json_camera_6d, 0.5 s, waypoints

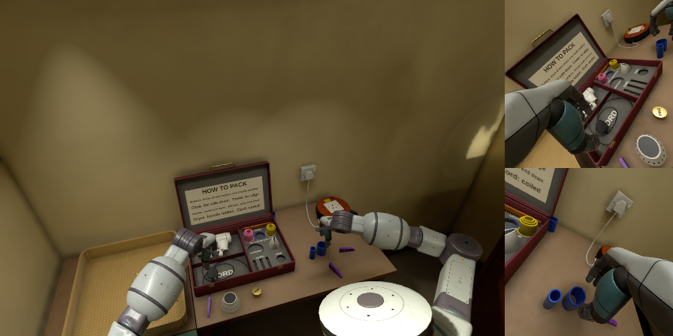R 355 344 1495, 3 83 56, -3 -56 83, 52, tips 21 22 153, 30 94 155, 6 94 154. L -177 376 1262, 2 82 57, -17 56 -81, 47, tips 21 -24 154, 30 -91 155, 6 -92 154. Base. Camera 1249, -3 -82 -57
{"right": {"position": [0.355, 0.344, 1.495], "rotation": [-0.999, 0.041, -0.006, -0.028, -0.563, 0.826], "gripper": 0.052, "thumb": [0.021, 0.022, 0.153], "index": [0.030, 0.094, 0.155], "middle": [0.006, 0.094, 0.154]}, "left": {"position": [-0.177, 0.376, 1.262], "rotation": [0.986, 0.080, -0.146, -0.165, 0.560, -0.812], "gripper": 0.047, "thumb": [0.021, -0.024, 0.154], "index": [0.030, -0.091, 0.155], "middle": [0.006, -0.092, 0.154]}, "base": [0.000, 0.000, 0.000]}

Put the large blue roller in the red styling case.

{"right": {"position": [0.342, 0.380, 1.517], "rotation": [-0.999, 0.050, 0.001, -0.027, -0.559, 0.828], "gripper": 0.064, "thumb": [0.021, 0.016, 0.153], "index": [0.030, 0.101, 0.154], "middle": [0.006, 0.100, 0.154]}, "left": {"position": [-0.177, 0.376, 1.262], "rotation": [0.986, 0.080, -0.146, -0.165, 0.560, -0.812], "gripper": 0.047, "thumb": [0.021, -0.024, 0.154], "index": [0.030, -0.091, 0.155], "middle": [0.006, -0.093, 0.154]}, "base": [0.000, 0.000, 0.000]}
